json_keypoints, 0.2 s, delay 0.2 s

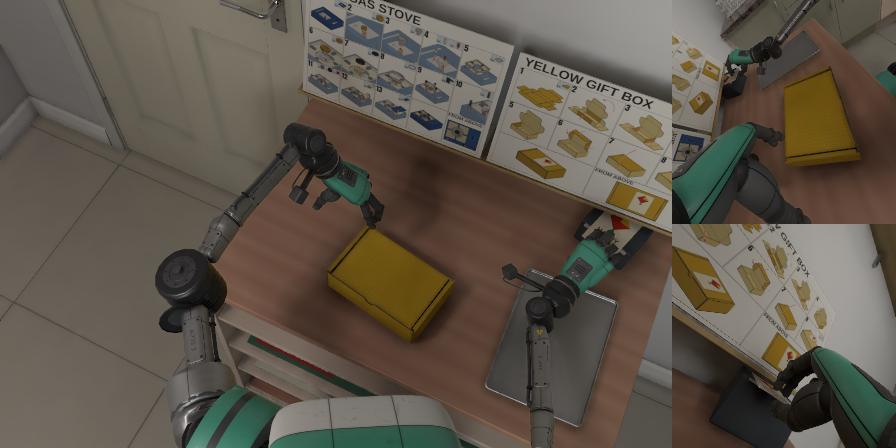R 789 -192 82, 80 -28 -53, 50 -17 85, 10, tips 15 33 124, 24 59 126, 6 58 126, -10 40 66, -21 39 60. L 593 290 141, -3 13 -99, -21 97 13, 96, tips 15 12 123, 24 -106 124, 6 -106 125, -10 -40 66, -22 -39 59. Base. Camera -88 -51 1437, 44 23 -87, 45 -89 -2
{"right": {"points": [692.7, -158.4, 145.8, 781.0, -189.6, 69.2, 796.3, -194.7, 95.1], "thumb": [15.3, 32.7, 124.1], "index": [23.8, 58.7, 125.6], "middle": [6.1, 57.8, 125.7], "ring": [-9.5, 39.8, 66.1], "little": [-20.9, 39.3, 59.9]}, "left": {"points": [596.8, 274.5, 260.2, 581.1, 345.9, 148.8, 605.3, 233.4, 133.7], "thumb": [14.7, 12.1, 122.6], "index": [23.6, -106.1, 124.2], "middle": [6.4, -106.2, 125.3], "ring": [-9.8, -40.3, 65.9], "little": [-21.7, -39.2, 59.3]}, "base": [0.0, 0.0, 0.000]}

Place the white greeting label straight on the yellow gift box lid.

{"right": {"points": [692.2, -158.9, 146.5, 783.1, -191.0, 74.3, 793.2, -194.3, 91.3], "thumb": [15.3, 39.3, 124.3], "index": [23.8, 51.0, 125.1], "middle": [6.1, 50.9, 125.7], "ring": [-9.5, 39.7, 66.0], "little": [-20.7, 39.3, 60.0]}, "left": {"points": [596.9, 274.5, 260.1, 581.2, 345.8, 148.7, 605.4, 233.4, 133.6], "thumb": [14.7, 12.2, 122.6], "index": [23.4, -105.4, 124.7], "middle": [6.4, -105.9, 125.2], "ring": [-9.8, -40.4, 65.4], "little": [-21.4, -39.2, 59.0]}, "base": [0.0, -0.1, 0.000]}
